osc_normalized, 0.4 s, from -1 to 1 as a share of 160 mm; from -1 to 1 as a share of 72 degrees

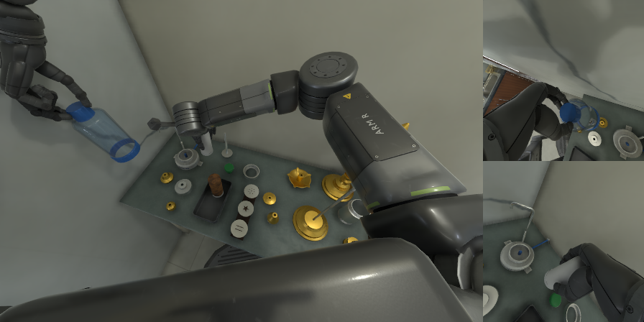R 492 75 190, 0 0 -100, 99 -10 0, 38, tips 15 21 124, 21 73 125, 4 76 125, -12 68 121, -28 82 109. L 434 329 413, 9 -20 -97, 39 -89 22, 34, tips 14 -21 124, 24 -72 126, 6 -69 125, -10 -43 56, -22 -42 50. Base. Head -8 55. Camera 64 -9 649, 57 -9 -82, -15 -99 0

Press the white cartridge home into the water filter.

[0.267, 0.490, -0.124, 0.000, 0.001, 0.430, 0.52, 0.000, 0.000, 0.000, 0.000, 0.000, 0.000, 0.000, 0.000, 0.000, 0.000, 0.000, 0.000, 0.000, 0.000, 0.000, 0.002, 0.002, -0.001, 0.000, 0.000, 0.000, 0.59, 0.000, 0.000, 0.000, 0.000, 0.000, 0.000, 0.000, 0.000, 0.000, 0.000, 0.000, 0.000, 0.000, 0.000, 0.000, 0.000, 0.000, 0.000, 0.000, 0.000]
